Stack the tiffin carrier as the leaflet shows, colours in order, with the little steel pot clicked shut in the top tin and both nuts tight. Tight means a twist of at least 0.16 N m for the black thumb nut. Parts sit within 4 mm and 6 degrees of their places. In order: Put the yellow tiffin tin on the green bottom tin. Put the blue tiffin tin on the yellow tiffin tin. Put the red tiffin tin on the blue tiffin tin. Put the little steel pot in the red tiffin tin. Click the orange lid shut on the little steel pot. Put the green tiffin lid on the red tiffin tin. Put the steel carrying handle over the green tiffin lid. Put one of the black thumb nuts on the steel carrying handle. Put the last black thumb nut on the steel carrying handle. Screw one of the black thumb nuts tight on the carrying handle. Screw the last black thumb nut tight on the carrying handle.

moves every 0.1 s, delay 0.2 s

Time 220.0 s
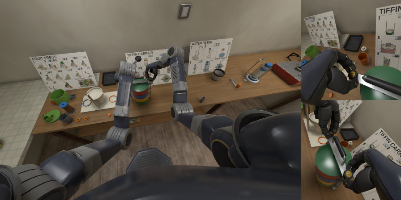C558 R499624374484597483428500570021t514529624i523565625m507564625r490540565l479539559e536613300 L460624367516598516572500431020t516470624i523435625m506435624r490460564l479461558e463615273

R499499497500550500500i499492498m500493498r500500497l501500498 L497499501501551500500t499489497r500500497
R499499497500550500500t503514496r500500497l500500498 L498499501501550500500i499506499r500500497l500500498
R499499498500550500500r500500497l500500498 L499499501500550500500i499505499r500500497l500500498
R499499498500550499500i499493498r500500497l500500498 L500499502500551500500t498489497l500500498
R498499498500546499500t503511497i499495498m499495498 L500498502501547499500t499492498i499504499m500505499e483476530
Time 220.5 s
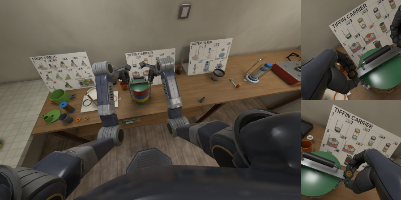C557 R499624374477597500506501600019t514530624i524564625m507563625r490540561l479540555e532620289 L459624368522598498496499400019t517470624i524436625m506435624r491460560l479461555e455615276

R499498499500529499500t501504499i500499500m499497499r500500501l500500501 L499498500501529499500t500497500i500501500m500502500r500500501l500500501
R500498499t501500500i500502500m500499499 L500498499501511499500t500501500i500499500m500499500
Rt501499500i500503500m500501499 L501499498500502500500t500502500i500498500m500498500
Rt501497500i500504500m500503500 Lt499503500i500497500m500496500
Rt501496500i500504500m500504500 Lt500503500i500497500
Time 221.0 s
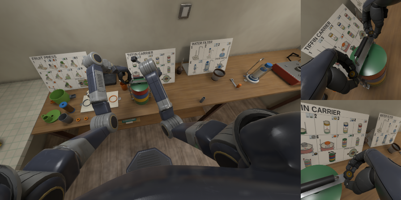C557 R499623373481597512556501583022t512528624i524565625m507565626r491540560l479540555e525618287 L459623368518597487443500418022t517471624i524434625m506434625r491460560l479461554e448607287

R500500500500497500500t501495500i500504500m500505500r500500502l500500502 L500499499500497500500t500503500r500500501l500500501
R500500500500479500500t501497500m500504500l501499502 L500499499500479500500t499503500i500498500m500499500r500500502l500500502
R501500500500460500500t501498500r500500502l500499503 L500500497500459500500t499503500i500498500m500499500l500500503
R503499500500452500500r500500502l500500502 L501499496501451500500t499502500m500499500r500500502l500500503
R502499501501450501500t501500500r500500502l500500502 L502498496501450500500m500499500r499500502
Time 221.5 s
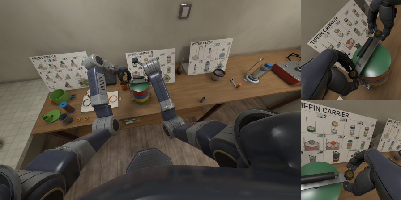C557 R499624374479598505528501596034t514523624i524571625m506571626r491540563l479539557e530619287 L459624367521597493473499404031t516476624i524430625m506430625r491460562l479461556e452612281

R500499502501449501500 L501499497500450500500t499501500i500499500l500500502
R499499502500450501500r500500502 L501500499500450500500r500500502
R499499502500450501500 L501500499500451500500r500500502
R500499501501453501500t500504500i500496500m500495500 L501499498500454500500t500497500i500503500m500503500
R500498500501471501500t500512500i500489500m500488500 L501499498501471501500t500489500i500511500m500511500
